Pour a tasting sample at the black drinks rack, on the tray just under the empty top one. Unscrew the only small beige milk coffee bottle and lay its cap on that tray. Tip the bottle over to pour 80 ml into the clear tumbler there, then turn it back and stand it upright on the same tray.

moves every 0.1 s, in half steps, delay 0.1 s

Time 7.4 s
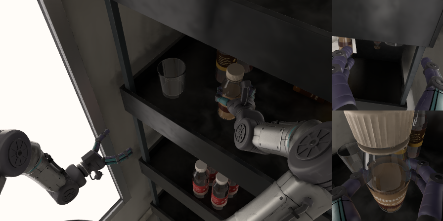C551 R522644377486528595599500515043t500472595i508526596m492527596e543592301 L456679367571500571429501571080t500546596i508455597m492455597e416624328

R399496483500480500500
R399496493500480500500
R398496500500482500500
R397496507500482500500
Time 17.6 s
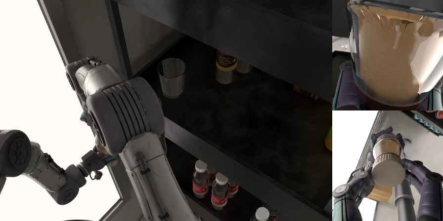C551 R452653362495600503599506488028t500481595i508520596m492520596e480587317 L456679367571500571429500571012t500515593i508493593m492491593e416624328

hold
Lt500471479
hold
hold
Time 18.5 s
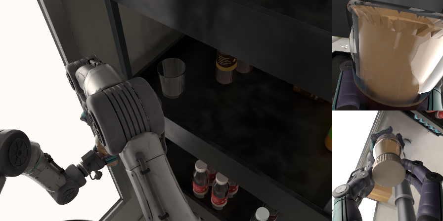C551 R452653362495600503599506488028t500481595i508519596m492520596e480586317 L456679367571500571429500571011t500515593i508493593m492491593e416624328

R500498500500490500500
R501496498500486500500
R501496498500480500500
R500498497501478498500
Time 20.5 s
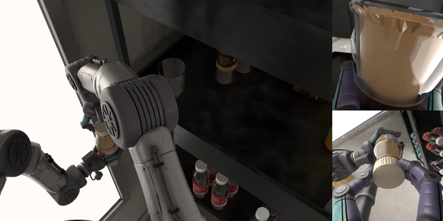C551 R452653362495600503585503553026t500481595i508517596m492521596e484587319 L456679367570500572428499570011t500515593i508493593m492491593e416624328

R501496498501462498500i500474487m500467483
R500496497503450500500
R500496497503438500500 Lt500471478i500515494m500515495
R498496496504424498500e524508512
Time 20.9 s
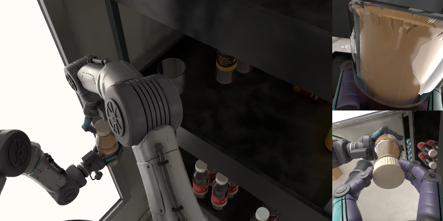C551 R452652362494600503560501580026t500481595i508517596m492521596e487588321 L456679367571501571429500571011t500515593i508493593m492491593e416624328

R498496496504410498500
R501496496505400497500
R501496496505394497500
R501498496505392497500
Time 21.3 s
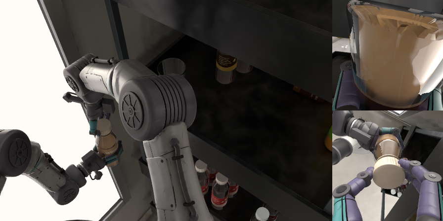C551 R452652361495600503501497600026t500481595i508517596m492521596e492590324 L456679367571501571429500571011t500515593i508493593m492491593e416624328

R503496497505392497500
R503496497505390497500e524516515
R503496497505390497500
R503496497505392497500
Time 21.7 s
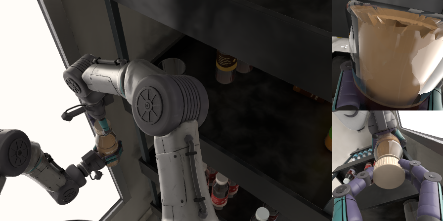C551 R452652361494600503426494567026t500481595i508517596m492521596e496593327 L456678367571501571429500571011t500515593i508493593m492491593e416624328

R503496497505392497500
R504496498505392497500
R504496498507392495500e517520511
R503496500507392495500
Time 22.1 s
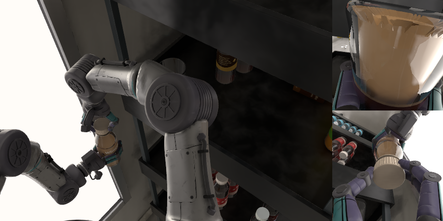C551 R453652361494600503401494491026t500481595i508517596m492521596e500597329 L456678367571501571429501571011t500515593i508493593m492491593e416624328

R502496501505392497500
R502496501505392497500
R503496500508392496500
R502496501508390496500e509516508
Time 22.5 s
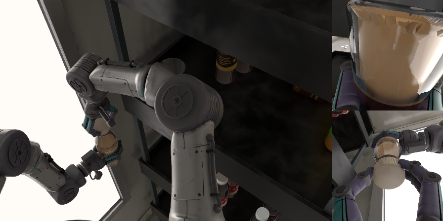C551 R453652361494600502439498421026t500481595i508517596m492521596e502600330 L456678367571500571429501571011t500515593i508493593m492491593e416624328

R500496500505390497500
R500494500505392497500
R500492500507394498500
R500492500507408498500
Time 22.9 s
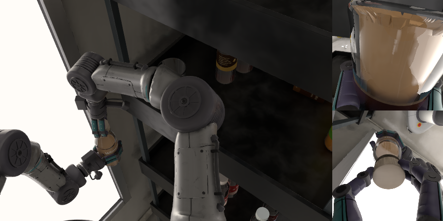C551 R453651362494600502527504404026t500481595i508517596m492521596e503603332 L456679367571500571429500571011t500515593i508493593m492491593e416624328

R500496500505426497500t500532479i500476489m500469484e503514505
R500496500504448498500t500527486i500482493m500474489
R500498500503468500500t500528485i500481493m500473488 L500498500500500500500
R498498499500484500500t500527486i500482493m500474489
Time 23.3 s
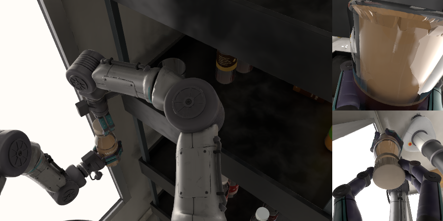C551 R453651362494600503562506422027t500481595i508517596m492521596e504605333 L456679367571500571429500571011t500515593i508493593m492491593e416625328

Rt500527487i500482494
hold
hold
R503486497
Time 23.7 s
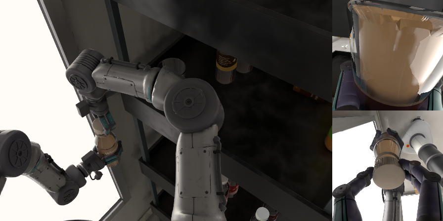C551 R453650362494600502566506425027t500481595i508517596m492521596e504605333 L456679367571500571429500571011t500515593i508493593m492491593e416625328

R504470498501502498500 Li500514495
R513464503503520500500
R522468511504542498500
R533480520505564497500
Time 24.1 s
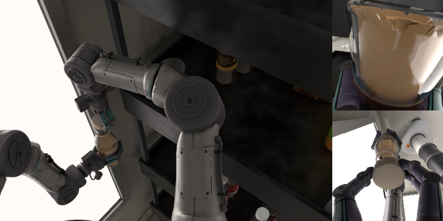C551 R455645362495600504557507418027t500481595i508517596m492521596e505601331 L456679367571500571429500571011t500515593i508493593m492491593e416625328

R541494526507582498500
R544502529508592499500e515492494
R542508528512594502500e517496496
R539520522519592508500e525496492
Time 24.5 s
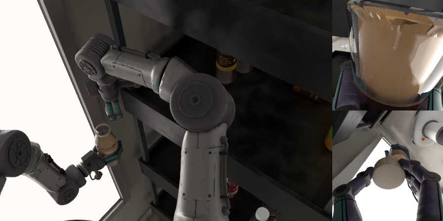C551 R465644369502599513489513401027t500481595i508517596m492521596e508599329 L456679367571500571429500571011t500515593i508493593m492491593e416624328

R536530520524590515500e531496492
R533534517526590519500e528498492
R530538517527588520500e521498494
R530540517527588520500e511498496
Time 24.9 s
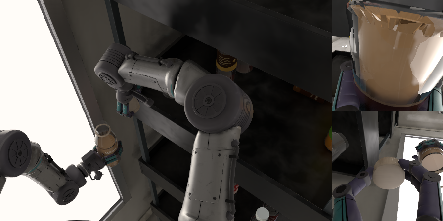C551 R472650373503596528434523429027t500481595i508517596m492521596e514598328 L456679367571500571429500571011t500515593i508493593m492491593e416624328

R531538519527590520500e501498498
R539536522523590522500e500506503
R548532527519590524500e506514505
R563526537514588530500
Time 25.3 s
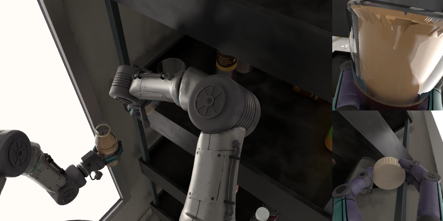C551 R482660379514590541401515500027t500481595i508517596m492521596e515600328 L456679367571500571429500571011t500515593i508493593m492491593e416625328

R573520546507586535500
R576522546497580534500
R567530541487570534500
R544546529474554528500
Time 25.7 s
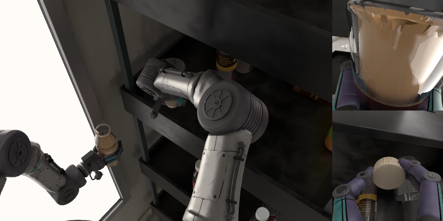C551 R496664388514593534415494552027t500481595i508517596m492521596e519607330 L456679367571500571429500571011t500515593i508493593m492491593e416624328

R521556515464538524500
R506552505466526518500
R502544501476516513500
R500532500485510508500
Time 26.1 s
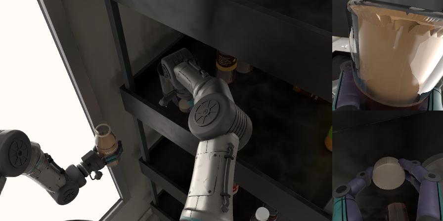C551 R500677391503600506434498575027t500481595i508517596m492521596e511622335 L456679367571500571429500571011t500515593i508493593m492491593e416624328

R500520500493504505500
R500514500
R501510498498500499500
R501504498
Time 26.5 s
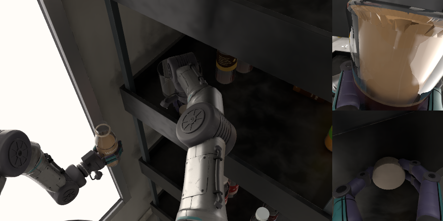C551 R500681391501600502436499576027t500481595i508517596m492521596e508626336 L456679367571500571429500571011t500515593i508493593m492491593e416624328

R500502500500500500500
R500500500
hold
Rt500521491i500486495m500480493
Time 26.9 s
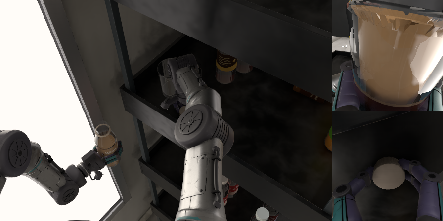C551 R500681391501600502436499576027t500481595i508517596m492521596e508627336 L456679367571500571429500571011t500515593i508493593m492491593e416625328

Rt500508498i500495499m500493499
Rt500499500i500501500m500500501
Rm500501500
hold
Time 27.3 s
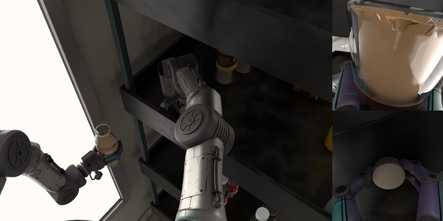C551 R500681391501600502436499576030t500479595i508519597m492522597e508627336 L456679367571500571429500571011t500515593i508493593m492491593e416625328

Rt500500499i500501500m500500499
Rt500498500i500503500m500502500
Rt500494500i500508500m500505500
Rt500494501m500505500
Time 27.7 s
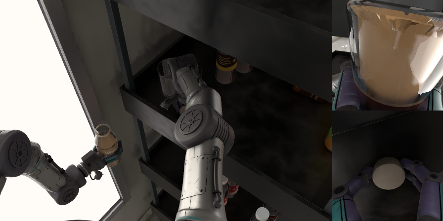C551 R500681391501600502436499576034t500477595i508521597m492524597e508627336 L456679367571500571429500571011t500515593i508493593m492491593e416625328

Rt500496501i500505500m500503500
Rm500501500
Rm500499500
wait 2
R498484499502504501500t500497500i500504500m500503500
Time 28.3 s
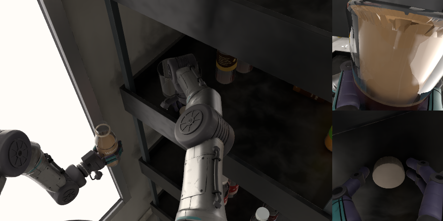C551 R500681391501600502436499576043t500472596i508527597m492527597e508627336 L456679367571500571429500571011t500515593i508493593m492491593e416625328

R498466499506508502500t500493500i500507500m500507500
R497438497512512505500t500490500i500510500m500510500
R490418494514512512500t500489500i500511500m500511500e547440482
R466428484505490528500t500493500e542464481
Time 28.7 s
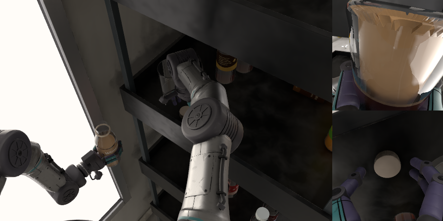C551 R499671391498600508441493580058t500465596i508534597m492534597e515616334 L456679367571500571429500571011t500515593i508493593m492491593e416624328

R441450474499462544500i500504500
R425470465493448557500 L500500500
R417484459490448565500
R423498448486482569500
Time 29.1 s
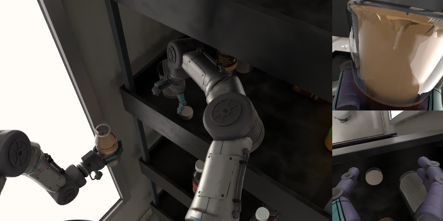C551 R485661384461592500428470562069t500460596i508540597m492540597e521618332 L456679367571500571429500571011t500515593i508493593m492491593e416625328

R438506437475522570500
R455508433467550564500
R466512432462566557500 Lt500471477i500515495m500514496
R467514433460572553500
